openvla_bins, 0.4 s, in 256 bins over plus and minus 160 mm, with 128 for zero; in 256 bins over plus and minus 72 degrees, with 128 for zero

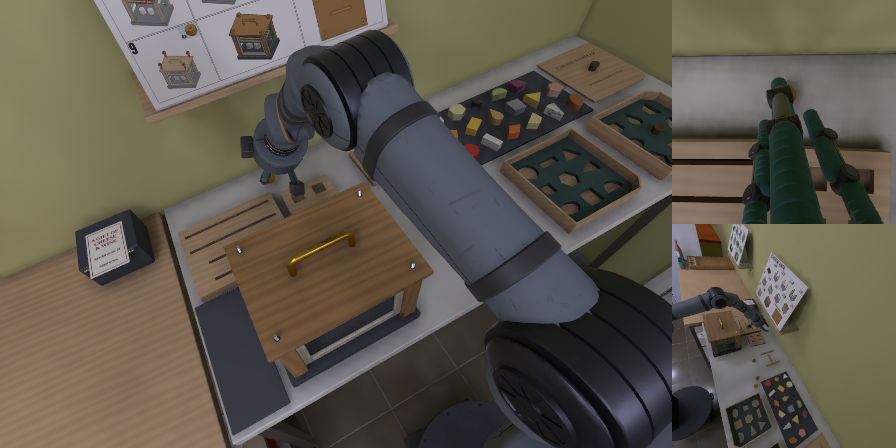R -156 -126 841, -29 14 95, 36 -90 24, 40. Base. Camera 670, -9 -56 -82

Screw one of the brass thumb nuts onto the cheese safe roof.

127 128 131 128 128 128 79 128 128 128
